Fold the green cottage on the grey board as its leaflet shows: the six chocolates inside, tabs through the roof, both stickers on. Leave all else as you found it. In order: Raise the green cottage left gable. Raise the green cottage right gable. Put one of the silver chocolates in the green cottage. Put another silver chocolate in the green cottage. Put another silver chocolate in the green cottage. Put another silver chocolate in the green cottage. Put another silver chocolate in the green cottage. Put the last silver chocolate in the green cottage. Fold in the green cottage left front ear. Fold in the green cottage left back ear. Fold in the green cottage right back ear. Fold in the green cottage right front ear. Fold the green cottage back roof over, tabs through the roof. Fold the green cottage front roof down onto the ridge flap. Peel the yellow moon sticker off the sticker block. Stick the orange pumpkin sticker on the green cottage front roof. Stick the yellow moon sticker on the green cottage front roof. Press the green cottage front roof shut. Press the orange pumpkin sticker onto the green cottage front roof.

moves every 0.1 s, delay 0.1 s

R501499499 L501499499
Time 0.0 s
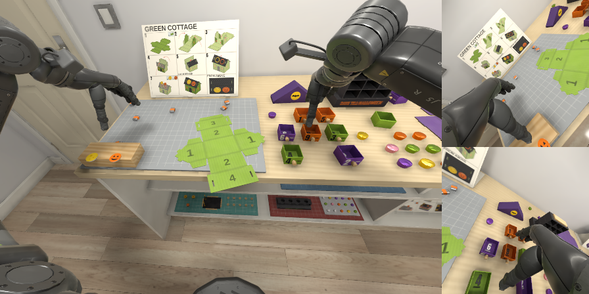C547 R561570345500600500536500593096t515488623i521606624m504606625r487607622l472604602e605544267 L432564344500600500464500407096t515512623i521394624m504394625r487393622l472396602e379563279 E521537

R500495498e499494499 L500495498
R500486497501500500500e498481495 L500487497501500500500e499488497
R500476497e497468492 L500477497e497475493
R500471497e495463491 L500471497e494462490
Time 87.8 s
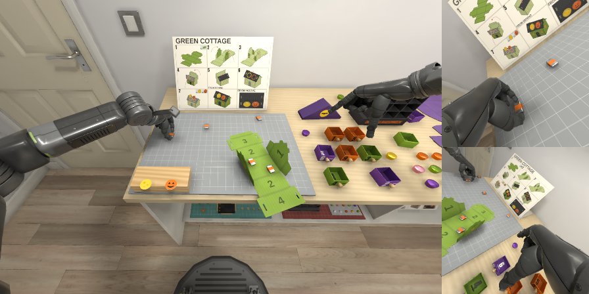C550 R595578339487599493450500587072t515488623i515606624m506544575r490540566l479539560e638554253 L454618368507600500494500400015t515475624i516433626m506456574r490460566l479461559e392566288 E500545

Lt500496500i500505500
Lt500499500i500503499
Lt500495499i500506498m500500499r500500499
Lt500490498i501510497m500500497r500500497l500500498
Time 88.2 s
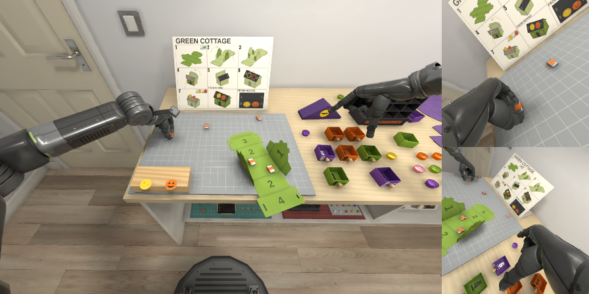C550 R595578339487599493450500587072t515488623i515606624m506544575r490540566l479539560e638554253 L454618368507600500494500400014t515474625i515435625m506456574r490460566l479461559e392566288 E500545

Lt501488497i502511497l501500497
L500496499t501487497i502512497m500500497r500500497
L500491499m500500497r500500497l501499497
L500481499m500500497r500500497
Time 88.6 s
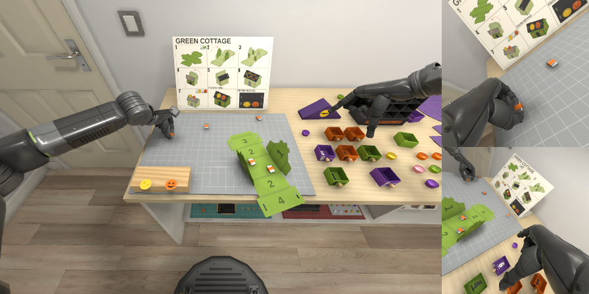C550 R595578339487599493450500587072t515488623i515606624m506544575r490540566l479539560e638554252 L455616368507600500494500400012t515473624i516436625m507456570r490460563l480461556e392565288 E500545

L499473499m500500497r500500497l500500498
L499474499m500500497r500500497l500500498
L499484499
Lm500500497r500499497l500499498
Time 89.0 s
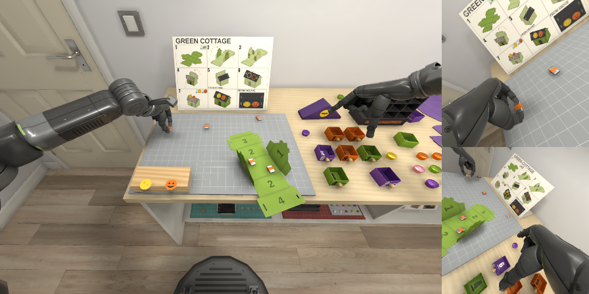C550 R595578339487599493450500587072t515488623i515606624m506544575r490540566l479539560e638554253 L454608368507600500494500400012t515473624i516436625m507456566r491460559l479460553e392562288 E500545

hold
hold
L509489496500498500500m500499498r499499499l500499499
L520479492500496500500
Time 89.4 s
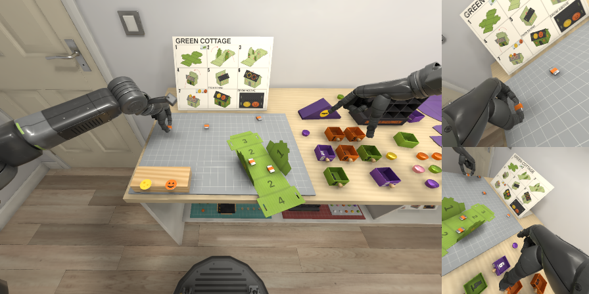C550 R595578339487599493450500587072t515488623i515606624m506544575r490540566l479539560e638554252 L455607367507600500495500400012t515473624i515436625m507456564r490459557l479460552e393561288 E500545

L533475488500495500500e516488515
L542480484500494500500r500499499l500499499e522489519
L548484482500493500500e528492522
L550489482500493500500e534495524
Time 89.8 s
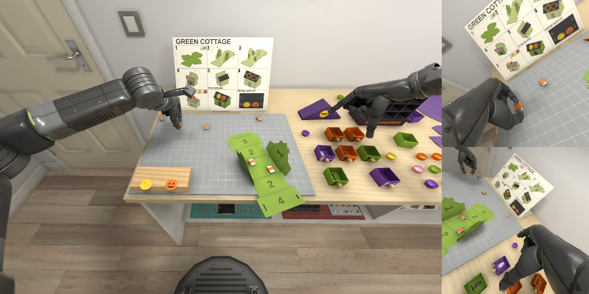C550 R595578339487599493450500587072t515488623i515606624m506544575r490540566l479539560e638554253 L472599362507600500504500400012t515473624i515436625m507455563r490458556l478458551e401558296 E500545

L550491482500493500500e537495523
L550492481500494500500
L550494481500494500500
L550497481500494500500
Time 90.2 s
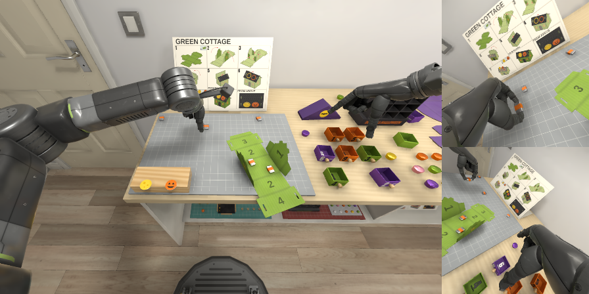C550 R595579339487599493450500587072t515488623i515606624m506544575r490540566l479539560e638554253 L493596354507600501513500401012t515473624i515436625m507455563r490458556l478458551e417556305 E500545

L550500482500493500500e548498516
L550501482500493500500e552498514
L549504482500494500500e552500510
L549506481500494500500e553503506
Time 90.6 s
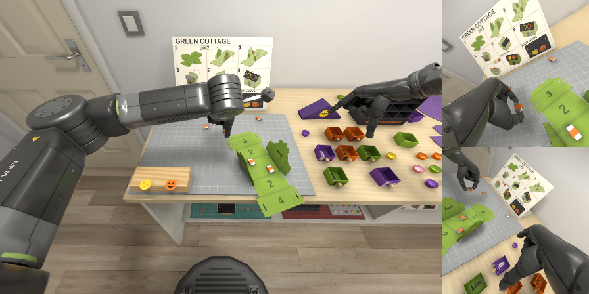C550 R595578339487599493451500587072t515488623i515606624m506544575r490540566l479539560e638554253 L513596347507600502522500402012t515473624i515436625m507455563r490458556l478458551e437556310 E500545

L549510481500494500500e554505502
L548515481500494500500e554500499
L544522483500494500500e549499496
L539526486501495499500e545505494
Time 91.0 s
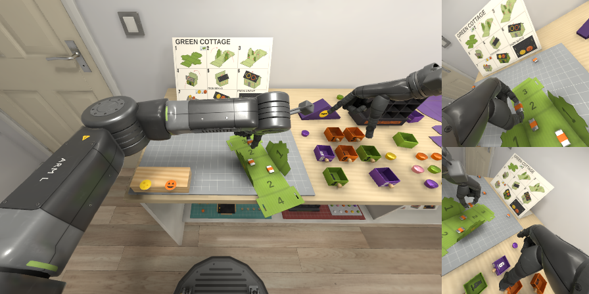C550 R595579340487599493450500587072t515488623i515606624m506544575r490540566l479539560e638554253 L533604340506600502531500405012t515473624i515436625m507455563r490458556l478458551e458557310 E500545

L527530490
L514530493500499500500
L505523497e509519496
L501514498
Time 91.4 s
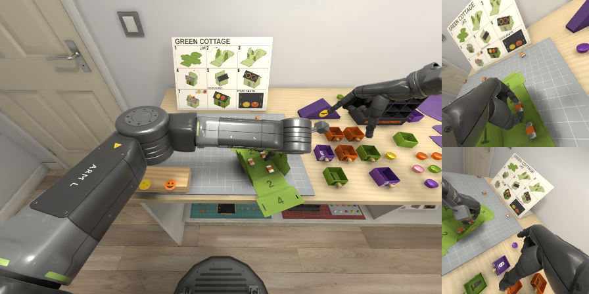C550 R595578339487599493451500587072t515488623i515606624m506544575r490540566l479539560e637554253 L541615337506600502533500406012t515473624i515436625m507455563r490458556l478458551e467563308 E500545

L499507499
L499503499
hold
L499500499
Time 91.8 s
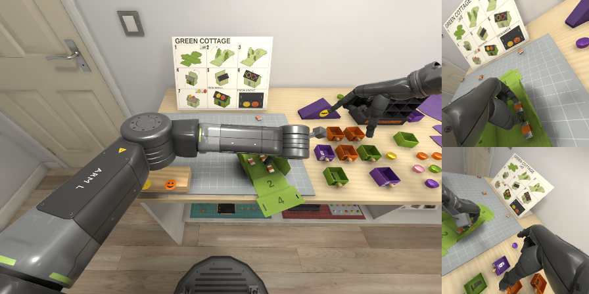C550 R595578339487599493450500587072t515488623i515606624m506544575r490540566l479539560e637554253 L541617337506600502533500406012t515473624i515436625m507455563r490458556l478458551e467565308 E500545

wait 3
Lt501491498i501508498r500499500
Lt500497499i500503499
Lt500501500i500499500r500501500
Lt500501500i500499500r500501500
Lt500502500i500498500
Lt500502500i500497500
Lt500503500i500496500
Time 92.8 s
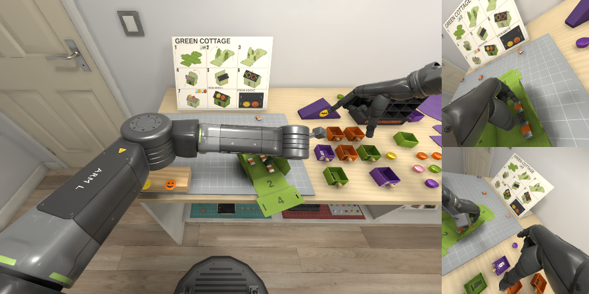C550 R595578339487599493451500587072t515488623i515606624m506544575r490540566l479539560e638554253 L541617337506600502533500406017t515476624i515433625m507455563r490458556l478458551e467565308 E500545

Lt500503500
Lt500503500i500497500
hold
L499498499t500501500i500498500
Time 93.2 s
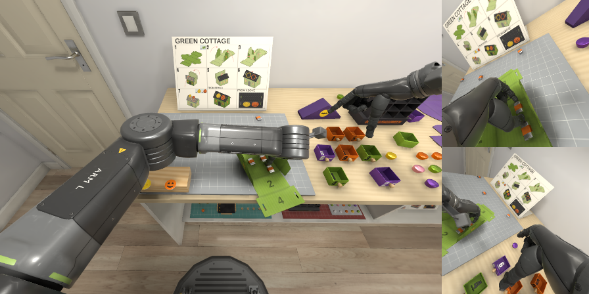C550 R595578339487599493450500587072t515488623i515606624m506544575r490540566l479539560e638554253 L541618337506600502533500406021t515479624i515430625m507455563r490458556l478458551e467565308 E500545

L499494499
L498487500t500499500m500500501r500500501l500500501
L492479505500502500500t500498500m500501505r500500503l500502504
L484473512500504500500i500501500m500500506r500501503l500501503
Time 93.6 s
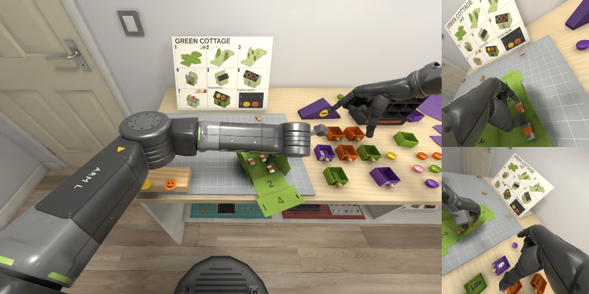C550 R595578339487599493450500587072t515488623i515606624m506544575r490540566l479539560e637554253 L540613338506600502532500405021t515478624i515429625m507455564r490458557l478459552e466563308 E500545

L472473521500506499500m500500506r500501507l501502505
L463477528500507499500m500500506l500500503
L457483533500508500500l500500503e456487504
L456487534500509500500m500501504r500500502l500500502
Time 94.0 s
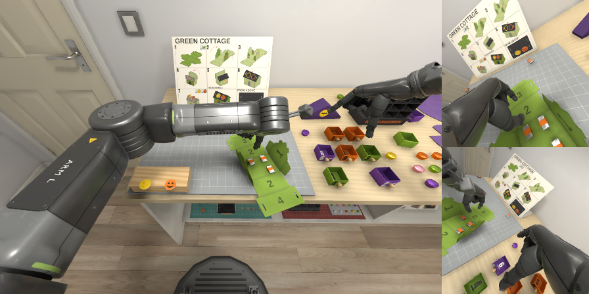C550 R595578339487599493450500587072t515488623i515606624m506544575r490540566l479539560e638554253 L527604349507600502523500403019t515477624i515430625m507456572r490459564l478460557e450558311 E500545

L457491533500509500500r500500502
L456494533500508500500l500500501
L455496535501508500500l500500501
L455499534500508500500e466499494
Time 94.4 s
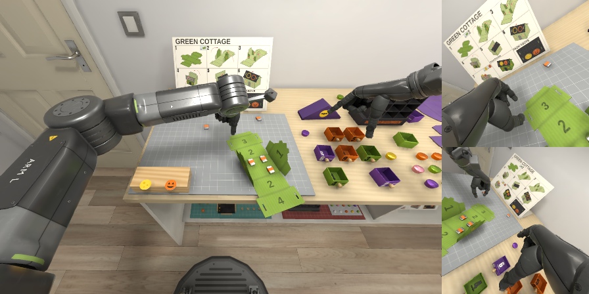C550 R595578339487599493450500587072t515488623i515606624m506544575r490540566l479539560e638554253 L509602363507600501511500401019t515477624i515430625m507457574r490459566l478460558e434557310 E500545

L455503534500508500500l501501501e471500494
L457506534501508500500l501501501e474503493
L464512528501506499500
L471516521500504499500
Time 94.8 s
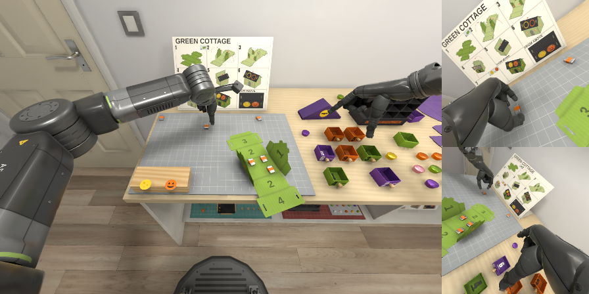C550 R595578339487599493450500587072t515488623i515606624m506544575r490540566l479539560e638554252 L492606378507600500499500400019t515477624i515430625m507457574r490459566l479461559e423558307 E500545

L483512511500502500500
hold
hold
hold
